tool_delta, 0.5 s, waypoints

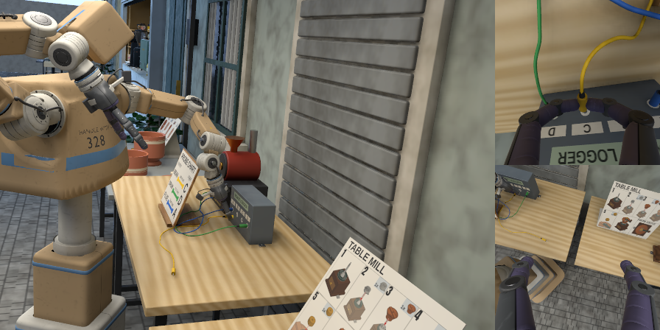R -248 242 1158, 54 81 25, 51 -7 -86, 126, tips 0 -74 146, 0 74 147. L -7 641 1783, 41 91 9, -19 -1 98, 7, tips 0 19 130, 0 -5 130. Base. Camera 710, 2 23 97, 100 -9 0

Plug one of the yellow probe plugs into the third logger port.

R500500500 L501501515495495485493t500493496i500512491 B500500500
